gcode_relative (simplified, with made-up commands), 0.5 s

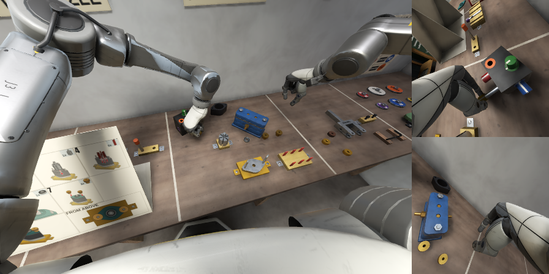R 533 -416 1018, 2 -15 -99, 99 14 0, 13, tips 15 30 134, 17 72 135, 7 47 80, -11 43 71. L 526 -44 893, 8 -31 -95, 47 -83 31, 4, tips 16 -37 134, 17 -65 135, 7 -48 68, -11 -47 60. Base. Head -9 52. Camera 129 -15 1365, 61 -9 -79, -15 -99 0

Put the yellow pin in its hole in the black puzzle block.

T2 G91 G1 X11.1 Y6.6 Z0.3 A0.0 B0.0 C0.0 S0.0
